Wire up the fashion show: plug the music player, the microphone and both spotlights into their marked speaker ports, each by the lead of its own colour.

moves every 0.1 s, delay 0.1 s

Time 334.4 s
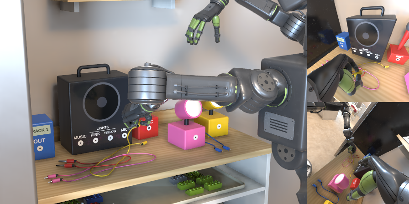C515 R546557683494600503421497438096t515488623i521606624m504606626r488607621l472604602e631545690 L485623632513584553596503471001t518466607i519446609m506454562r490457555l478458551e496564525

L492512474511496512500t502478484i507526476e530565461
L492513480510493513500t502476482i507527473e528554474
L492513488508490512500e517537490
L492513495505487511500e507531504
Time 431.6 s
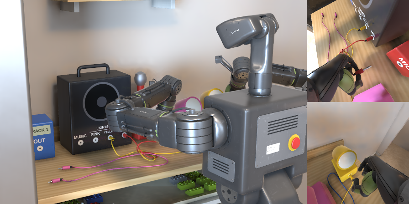C515 R568625700458589517551508586013t517527607i517567608m506544575r490540566l479540559e649595673 L504649672526586544574452548002t518466606i519443608m507455562r490457555l478458551e473604598

R499505499 L500506498
hold
hold
hold
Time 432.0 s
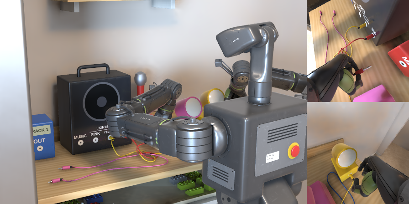C515 R568627701458589517551508586013t517527607i517567608m506544575r490540566l479540559e649600673 L504651672526586545574452548002t518466606i519443608m507455562r490457555l478458551e473609598

hold
R493493498502499501500t500503500i500496500 L501490500
R484485497503497502500t500504500i501495500 L500480503e503484503
R475478498505496503500t500504500i501495500 L495477510500505502500
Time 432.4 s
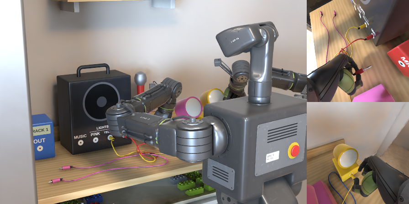C515 R566626700457589517550507586010t517529607i517565608m506544575r490540566l479540559e648599674 L504649672526586544574452548002t518466606i519443608m507455562r490457555l478458551e474608599

R468474499507494504500t500503500 L488482518499509503500e510478508
R461472502509492505500 L480498522497504499500
R458473505510490506500t500499499i500498499 L477513522497497493500
R456478508510487505500t501505496i501492496m500500498r500500498l500500499 L489519519500492489500t503483491i503517488
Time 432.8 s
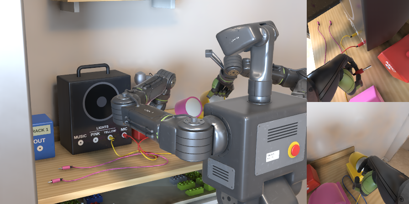C515 R550615701450584522541500591005t517532607i518561608m506544575r490540566l479540559e638596677 L498645680529587540576453545002t518466606i519443608m507455562r490457555l478458551e477600602

R456484512510485505500t500500499i500498499m500500499r500500499l500499500 L504514516505490488500t504480489i504519486
R459492516510484504500t501506498i501495498m500500498r500500498l500500499 L515509514508491488500t504478486i505521483
R461499520509484502500t500499502i499504502m500500501r500500501l500500501e487505503 L517506513510493488500t504478487i504521484
R461507522506483500500i499504502 L512503512509495491500t502482490i504517489m500499499l500500499
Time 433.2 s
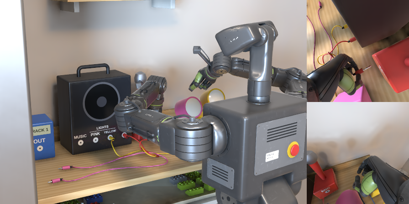C515 R531609708440577521519489597000t518536604i519556606m507544573r490540565l479539558e629596679 L500651688539577550560437549001t518465606i519443608m507455562r490457555l478458551e480606604

R460512523504482498500 L505502510506497494500t501486493i503514492
R460517523502482497500 L502499506
R459519521500482496500 L500499501502499499500m500500501l500500501
R458519518498482494500e464502502
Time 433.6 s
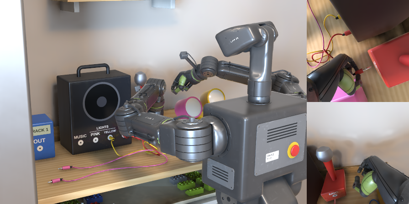C515 R514616717439579508493485599003t518534606i518560608m507544574r490540566l478539559e621599681 L503651693542570558553430547002t517465606i518443608m507454561r490457555l478458550e481610604

R457519515497483493500 L500500498500500500500
R459521512496484494500 L500499498
R463525510495485494500
R471523508496487494500
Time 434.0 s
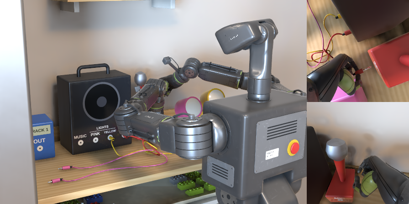C515 R496625723448585488466492594003t518534606i518560608m507544574r490540566l478539559e604600680 L503652693542570558553429547002t517465606i518443608m507454563r490457555l478458551e480609604

R478523505496490494500
R487521502497492496500
R494517500498494498500
R499514500499497499500
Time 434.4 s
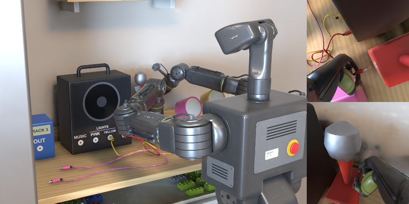C515 R488635725458587476452501588003t518534606i518560608m507544574r490540566l478539559e587603676 L502651693542570558553429547002t517465606i518443608m507454563r490457555l478458551e480609603

R500513499 L500499499
R500510499
R500508499
R500506498
